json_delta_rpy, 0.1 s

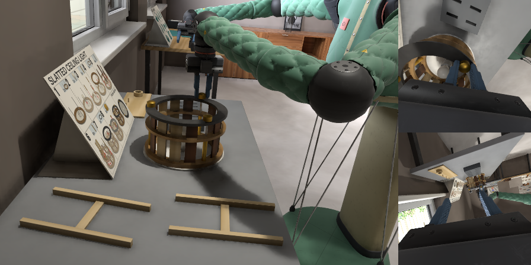R 702 -524 973, 15 89 -42, -99 17 1, 66. L 675 154 921, -1 0 -100, -100 -9 1, 25. Camera 791 1214 1259, -10 -91 -41, -99 8 8

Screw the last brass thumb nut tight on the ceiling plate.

{"left": {"rotation": {"roll": 0.0, "pitch": 0.0, "yaw": -9.5}, "grip": 0.00}}
